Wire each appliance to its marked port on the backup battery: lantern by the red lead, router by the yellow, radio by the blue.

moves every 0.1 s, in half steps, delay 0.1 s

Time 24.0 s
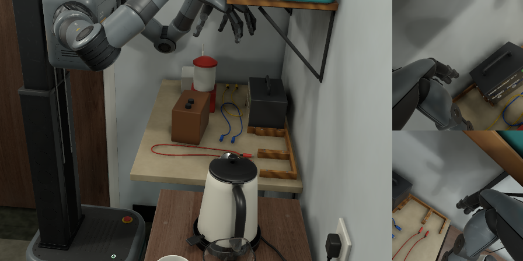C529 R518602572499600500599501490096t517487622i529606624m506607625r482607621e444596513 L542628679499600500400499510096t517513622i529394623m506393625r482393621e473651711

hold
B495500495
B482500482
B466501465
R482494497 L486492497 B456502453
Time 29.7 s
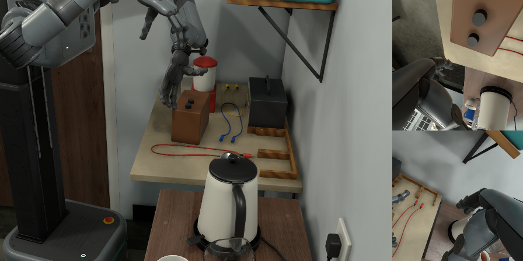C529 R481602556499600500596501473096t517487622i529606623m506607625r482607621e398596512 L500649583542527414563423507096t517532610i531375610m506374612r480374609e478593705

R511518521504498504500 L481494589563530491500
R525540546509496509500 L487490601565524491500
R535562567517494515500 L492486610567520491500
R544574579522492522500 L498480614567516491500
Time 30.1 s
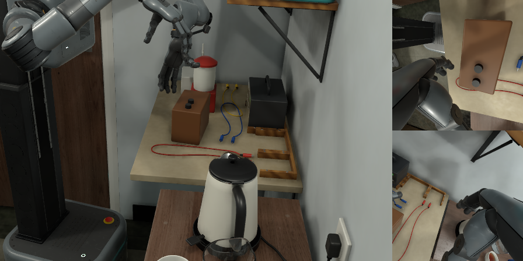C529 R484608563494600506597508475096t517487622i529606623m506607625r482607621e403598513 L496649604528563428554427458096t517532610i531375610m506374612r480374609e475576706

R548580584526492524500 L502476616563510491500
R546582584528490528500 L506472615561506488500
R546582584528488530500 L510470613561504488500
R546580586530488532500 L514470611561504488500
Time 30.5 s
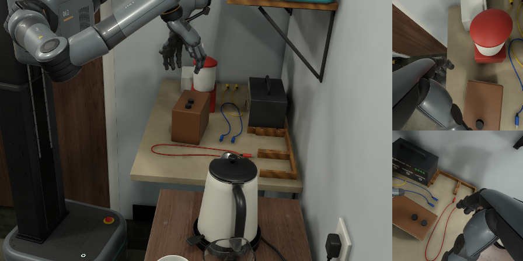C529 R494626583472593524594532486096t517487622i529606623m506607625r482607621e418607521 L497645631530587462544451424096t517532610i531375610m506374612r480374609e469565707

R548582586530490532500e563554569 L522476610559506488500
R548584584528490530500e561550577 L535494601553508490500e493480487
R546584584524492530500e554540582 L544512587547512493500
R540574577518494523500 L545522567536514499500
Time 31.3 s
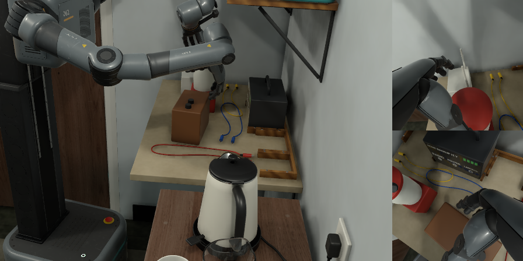C529 R510656616436564544574566512096t517487622i529606623m506607625r482607621e442622553 L511646666536593510528499404096t517532610i531375610m506374612r480374609e468561703

R502502502
R500500498
hold
R500504500 L502504500
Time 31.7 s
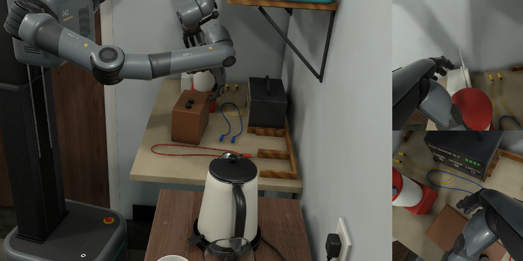C529 R510658617437564544575565512096t517487622i529606623m506607625r482607621e443622556 L511646666536593511528500404096t517532610i531375610m506374612r480374609e468561703

R498522498 L510518497
R498542498502502502500 L517532493
R498552498 L518538495
R498554498500502500500 L518540499498498500500
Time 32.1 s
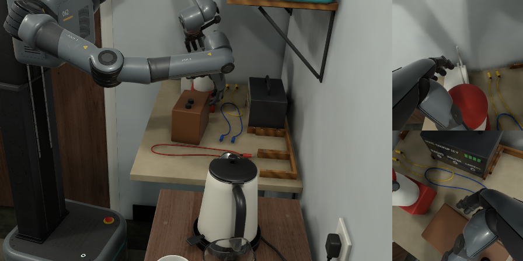C529 R510664617437563545574566512096t517487622i529606623m506607625r482607621e442625556 L513651665536593511528500404096t517532610i531375610m506374612r480374609e470563701

R500552500 L514538503
R500550502500502500500 L508530503
R500544500 L504514502500500498500
R498536498
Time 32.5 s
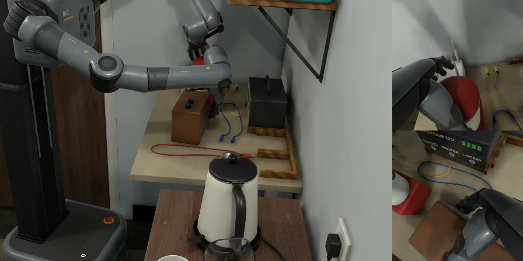C529 R510675617437563545574566511096t517487622i529606623m506607625r482607621e441629557 L516659665536593510529500404096t517532610i531375610m506374612r480374609e473568699

R498518500
R500504500 L498500500
hold
hold
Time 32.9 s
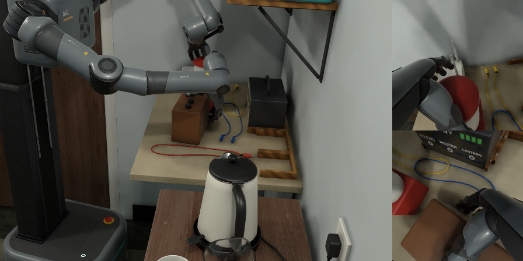C529 R510679617437563545574566511096t517487622i529606623m506607625r482607621e440631557 L516659665536593510529500404096t517532610i531375610m506374612r480374609e473568699

hold
R498500500 Lt500499501m500501501r500501501
R486500501 Lt500496505i500504504m500505504r501505504
R474500502500498500500 Lt500494506
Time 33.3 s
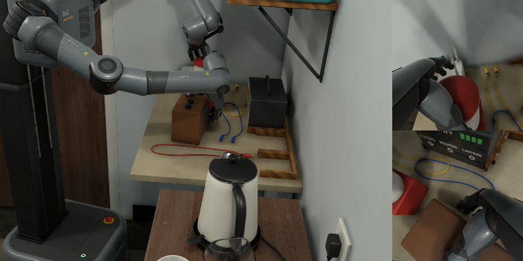C529 R510679617437563545574566511096t517487622i529606623m506607625r482607621e440631557 L516659665536593510529500404096t517532610i531375610m506374612r480375609e473568699

R468500502500494500500 Li499505504m500505504r501505504
R466500500500490500500 Lt500496502i499507505m500505504r501505504
R464500499500488502500m500497501 Li499507504m500505504r501505504
R464500497500488502500i500498501e487514489 Li499506504m500506504r501506504
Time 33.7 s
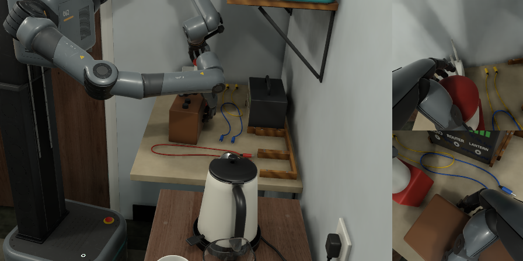C529 R503679617436564542575565515096t517487622i529608623m506609624r482608621e437633553 L516659665536593510529500404096t517526616i530382616m506381618r481381614e473568699

R464500497500488502500m500496501 Li499506503m500506503r501506504
R470498498500492502500r500498500 Lt500499500i500504503m500506503r501506503
R488480495500496502500m500496501 Lt500497501i499504503m500506503r501506503
R507456490i500498501m500495501r500498501 Lt500495502i500504503m500505503r501506503
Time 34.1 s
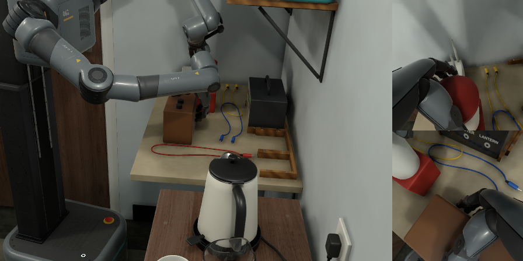C529 R497678616433564538573565520096t517487622i529607623m506609624r482607621e434635550 L516659665536593510529500404096t517524616i530388620m506388622r482389619e473568699

R511436487r500500501 Li499507503m500505502r500505502
R505430484i500501500m500499500r500501500 L500500500i499507503m500505501r500505501
R500432472m500502500 Lt500495503i500502501m500505501r500505500
R497440458 Lt500495503m500505500r500505500
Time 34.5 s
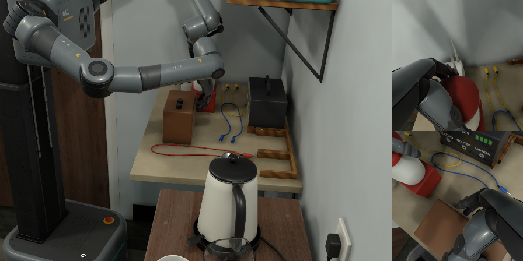C529 R499664613433564538573565520096t517487622i529605624m506605625r482607621e436630548 L516659665536593511529500404096t517519618i529393623m506394624r482395621e473568699

R494454443 Lt500495503m500505500r500505500
R491466433 Lt500494502m500505500r500505500
R491474429m500501499 Lt500494502m500505500r500505500
R491474429 Lt500494502m500505500r500505500
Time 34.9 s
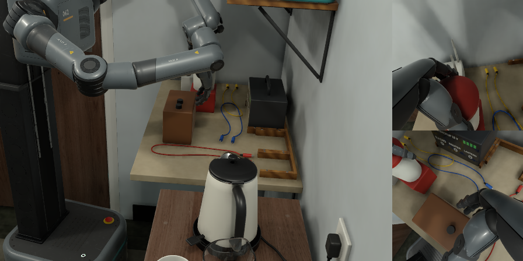C529 R497655600433564538573565520096t517487622i529606623m506607625r482607621e434625541 L516659665536593511529500404096t517513622i529391622m506400624r483402621e473568699

R491474433 Lt500492501m500501500r500505500
R492478443e484494479 Lt500493502i500506502m500502500r500499500
R496488466 Lt500479503i499515504m500507500
Lt500465502i498522505m500512500
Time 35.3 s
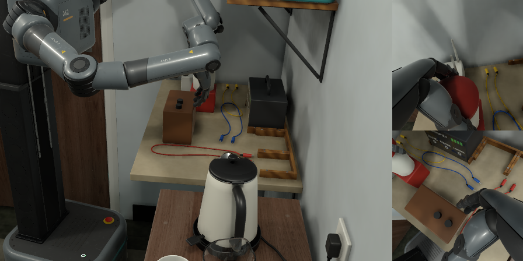C529 R496650587433564538573565520096t517487622i529606623m506607624r482607621e429623535 L516659665536593511529500404092t517505624i529393623m506401624r483405621e473568699

R500500500 Lt501460500i498523505m500514500
Lt501462500i498523505m500516500r500501500
L498500498t502465500i498524505m500517500
L488490497500504500500i498526505m500518500
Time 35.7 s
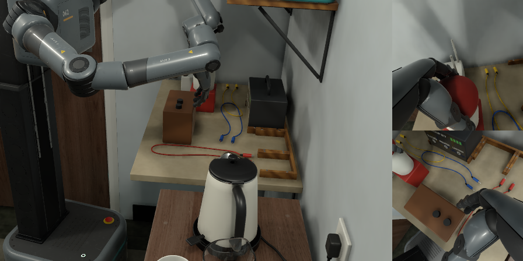C529 R495650587433563538573565520096t517487622i529606623m506607624r482607621e429623534 L516658665537592510529499404085t516498625i529394623m506400624r483403621e473568699

L474480498500508500500i498526505
L458480499500514500500
L450484498500520500500
L456492499500514500500t504464500i498522505m500516499e489484507
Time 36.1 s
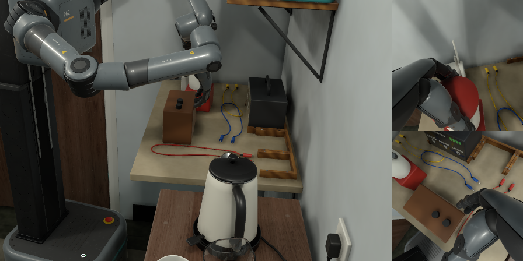C529 R496650586432563538573566520096t517487622i529606623m506607624r482607621e429623534 L510657665537593507520499402084t515500625i529396624m506401625r483404621e471565701

L472502498500506502500e496494498
L488506497e500500494
L496502498
L498500500t506464500
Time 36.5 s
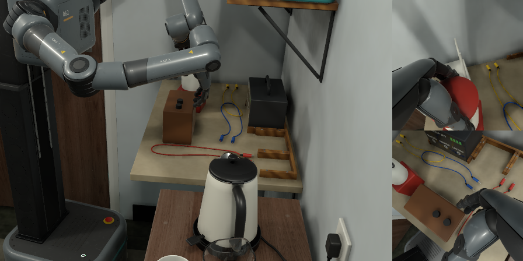C529 R496650586432563538573566520096t517487622i529606623m506607624r482607621e429623535 L505658664537593505515499401085t515500625i529396624m506401625r483404621e470563702

L500502502
hold
L502502502
hold
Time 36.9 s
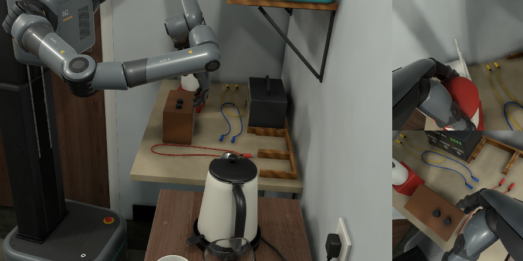C529 R495650586433564538573565520096t517487622i529606623m506607624r482607621e429623535 L505658664537593505515499401085t517500625i529396624m506402625r483404621e470563702

hold
L502504502
L502508504
L502512504
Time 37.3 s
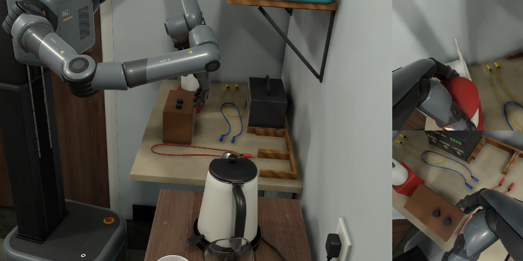C529 R495650586433563538573565520096t517487622i529606623m506607624r482607621e429623535 L504658664537593505515499401085t517500625i529396624m506402625r483404621e470563702

L502494502
hold
L506496502
hold
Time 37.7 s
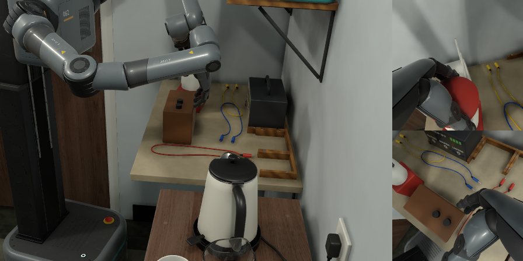C529 R496650587432563538573566520096t517487622i529606623m506607624r482607621e429623535 L505658664537593505515499401085t517500625i529396624m506402625r483404621e470563702

hold
hold
L498496502
L498500502
